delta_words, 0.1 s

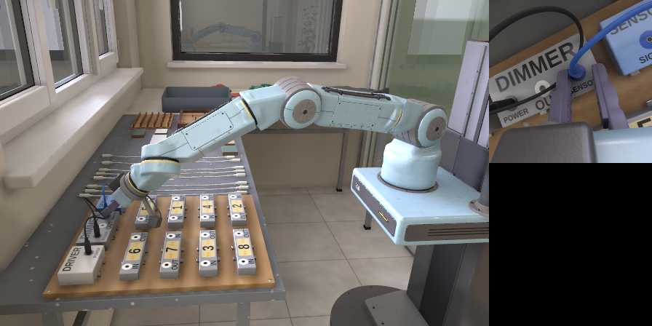R -310 444 796, -71 70 12, 17 -1 99, 21. Camera 500, 1 37 93, 100 -2 0

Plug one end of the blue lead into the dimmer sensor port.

R left 1 tipaway 0 open 1
